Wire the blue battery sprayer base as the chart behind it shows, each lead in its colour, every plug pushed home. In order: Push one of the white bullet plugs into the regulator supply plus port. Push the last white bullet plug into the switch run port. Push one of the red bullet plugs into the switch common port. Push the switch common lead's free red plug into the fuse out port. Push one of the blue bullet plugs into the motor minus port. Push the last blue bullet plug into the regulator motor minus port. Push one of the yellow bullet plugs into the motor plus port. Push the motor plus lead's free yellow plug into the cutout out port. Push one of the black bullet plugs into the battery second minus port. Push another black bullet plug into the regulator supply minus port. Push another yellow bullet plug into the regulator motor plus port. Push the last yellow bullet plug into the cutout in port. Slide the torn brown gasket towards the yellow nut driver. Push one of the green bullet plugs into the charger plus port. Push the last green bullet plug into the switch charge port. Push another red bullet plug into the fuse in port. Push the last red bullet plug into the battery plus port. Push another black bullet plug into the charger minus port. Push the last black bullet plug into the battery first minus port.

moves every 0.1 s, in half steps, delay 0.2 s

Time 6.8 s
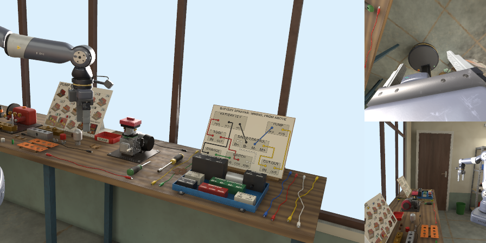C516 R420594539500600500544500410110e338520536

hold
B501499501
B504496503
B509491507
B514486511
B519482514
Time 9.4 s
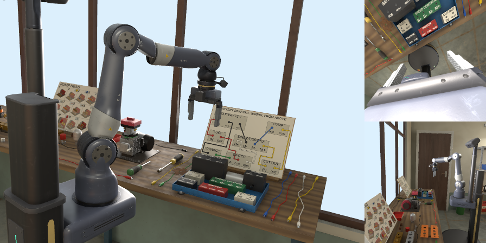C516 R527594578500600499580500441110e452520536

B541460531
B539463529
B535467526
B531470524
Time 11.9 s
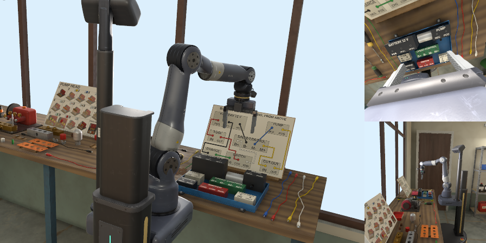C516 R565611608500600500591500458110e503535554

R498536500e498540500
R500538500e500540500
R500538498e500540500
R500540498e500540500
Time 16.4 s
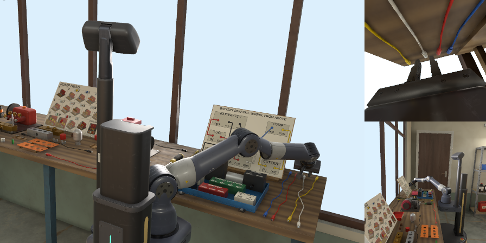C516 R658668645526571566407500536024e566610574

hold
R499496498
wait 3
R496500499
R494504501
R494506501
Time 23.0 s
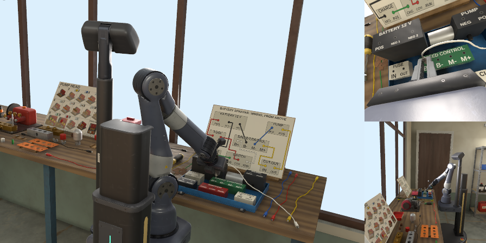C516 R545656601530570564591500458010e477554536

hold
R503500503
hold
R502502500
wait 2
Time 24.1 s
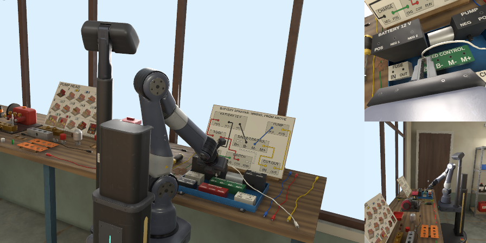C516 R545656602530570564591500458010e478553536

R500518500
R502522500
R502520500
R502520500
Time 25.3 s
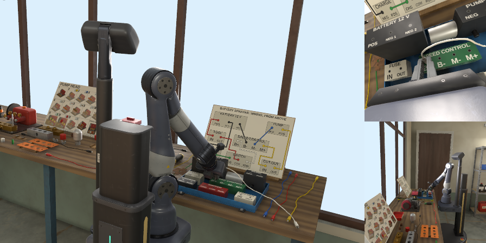C516 R545661603530570565591500458010e484553539

hold
hold
hold
R500500500
hold
hold
hold
R500500500500500500514
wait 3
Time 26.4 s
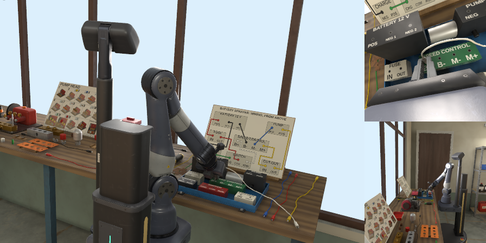C516 R545661603530570565591500458013e483553539

hold
R499494494500500498500
R496482483503502495500
R498466465503502488500
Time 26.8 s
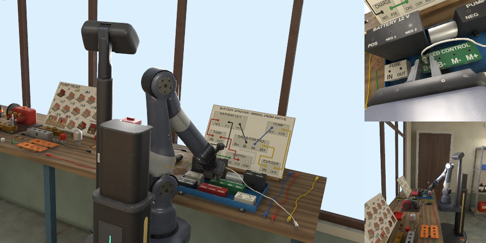C516 R545661603530570565591500458024e483553539

R505450444499502479500
R526450434488498481500
R553464430476492490500
R577482428463486500500
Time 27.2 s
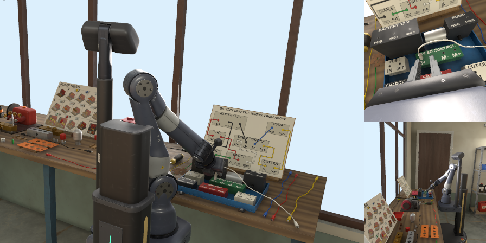C516 R545652593538566565590490458024e469555534

R585494428457484508500
R589502427452486513500
R589506427449486515500
R589510427449486515500
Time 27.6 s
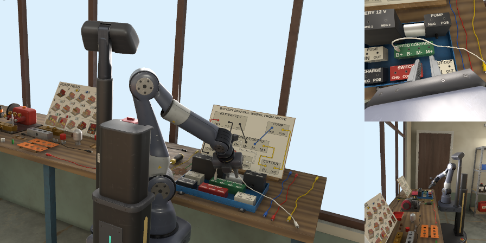C516 R561648578531582548594481472024e471554539

R590512425447488514500
R589514427443490513500
R588516430441492513500
R588520430440494512500
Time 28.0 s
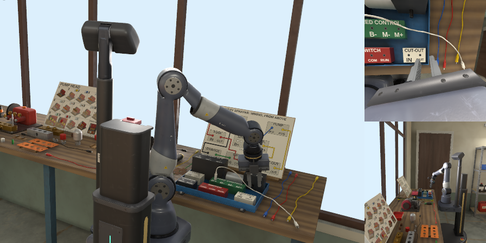C516 R581650561518597515598484488024e494553542

R586524430438496512500
R584530433434498511500
R581536437432498511500
R570544449436496510500
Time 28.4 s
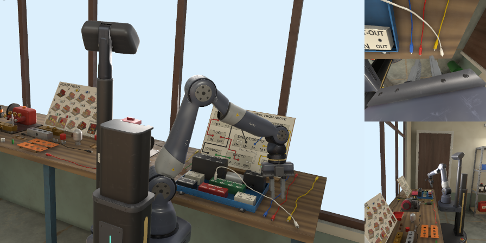C516 R599654545509595471600490498024e518558547

R554552463445496508500
R534546479461496507500
R514536493480496506500
R502522499493498503500
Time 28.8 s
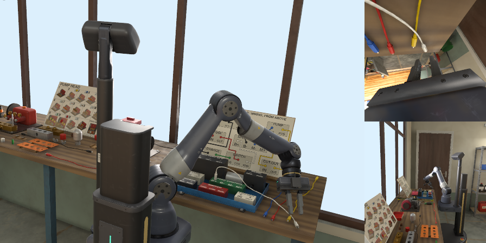C516 R614664535503573431600499503024e545574557

hold
R500502500
hold
hold
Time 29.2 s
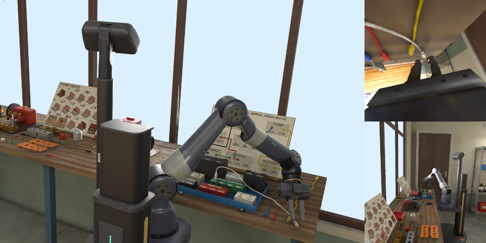C516 R614667534503571429600500504024e547576558

hold
R498500501
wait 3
R496502499
R496506499
R499510498500502500500
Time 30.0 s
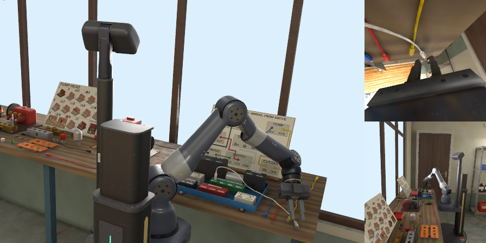C516 R614668535503571429600500504024e547576558

R499512498
R498510500
R498510500
R500510500
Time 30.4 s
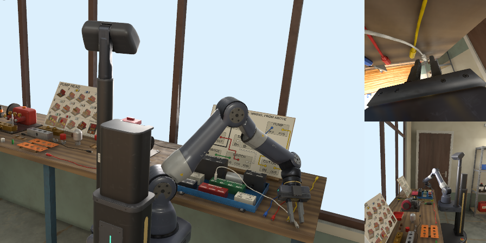C516 R614670534502571429600500503024e548577558

R500510500
R498510500
R498498500
hold
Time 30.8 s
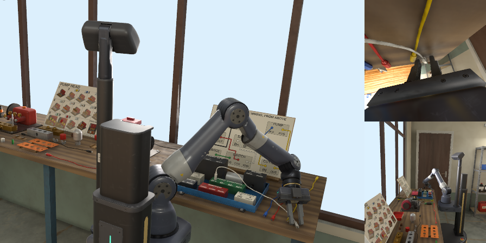C516 R614672534502570429600500503024e549578558

hold
R500500500
hold
hold
R498500500500500500475
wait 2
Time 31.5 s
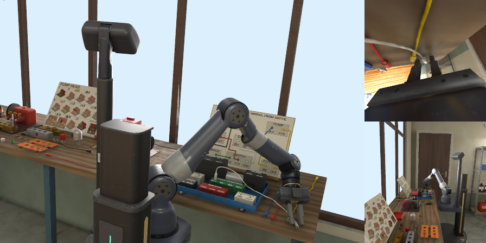C516 R614672534502571429600500503025e549578558

hold
hold
hold
R495488505502498499500
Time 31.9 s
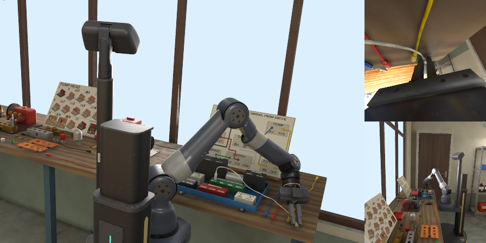C516 R614672534502571429600500503010e549578558

R485474511507498497500
R467452519519500496500
R450436527534502496500
R434434536550504495500
R425442540561506496500
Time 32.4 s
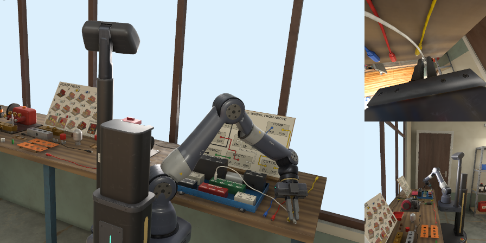C516 R610666537504575434600498504010e543572557

R420448545565506493500
R419456549566506491500
R418464551566508491500
R420468551566510489500
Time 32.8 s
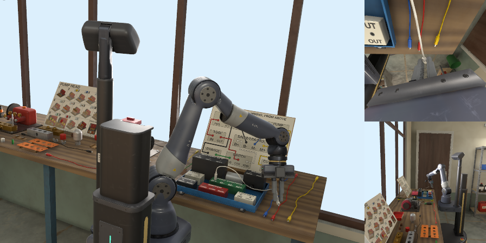C516 R595653545506595471600493498010e518558548

R420474553565512485500
R419478555562516482500
R421484557560518481500
R423492556556520482500
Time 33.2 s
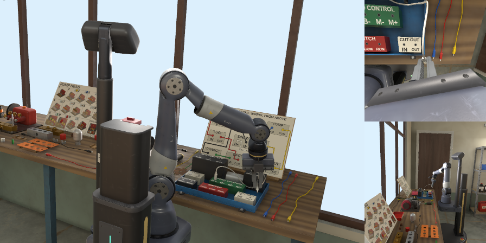C516 R577647557515597519598487486010e492553542

R421504557553524484500
R427518555548522489500
R446536547534514502500
R465548537521506515500
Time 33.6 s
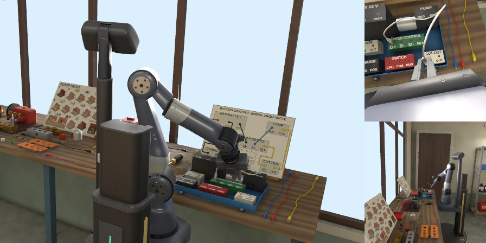C516 R559645569534578553592484465010e468555543

R486542523508498518500
R497528512503496515500
R501514504
hold
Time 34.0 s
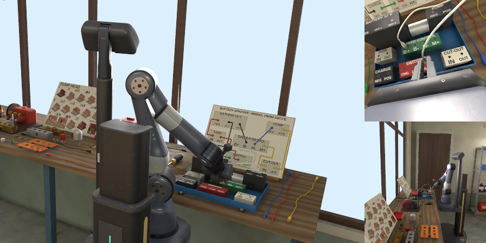C516 R550654577533570563590497457010e471554543

hold
hold
hold
hold
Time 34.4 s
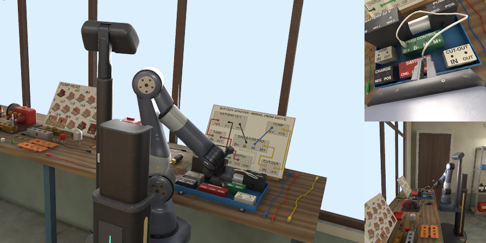C516 R550656578530571564591500458010e475554542

R502500500
R504500501
hold
hold
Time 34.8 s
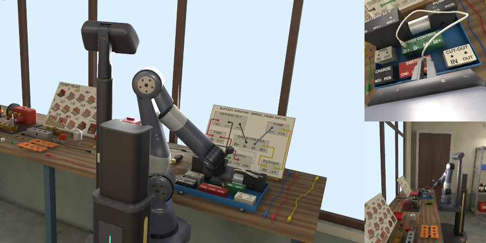C516 R550656578530571564591500458010e475554542

hold
hold
hold
R498506501
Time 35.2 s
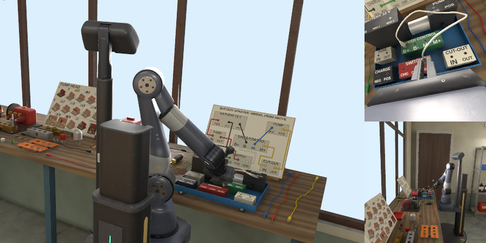C516 R551656578530571564591500458010e475554542

R497514503
R498516501
R500516500
R500518500
